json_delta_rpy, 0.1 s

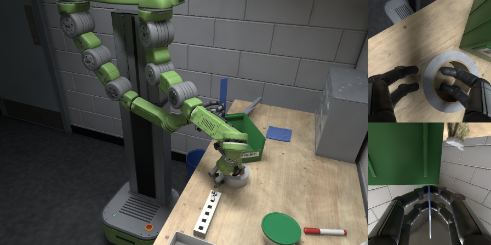R -41 468 170, -64 75 17, -76 -64 -6, 0, tips 18 -6 145, 18 6 146, -18 6 146, -18 -6 146. L 259 579 28, -33 -14 -93, -78 60 19, 40, tips 18 28 130, 18 -28 130, -18 -28 130, -18 28 130. Camera 1104 737 794, -79 -32 -52, -38 93 1

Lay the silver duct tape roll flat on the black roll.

{"left": {"position": {"x": -0.2, "y": 0.3, "z": -0.5}, "grip": 0.32}}
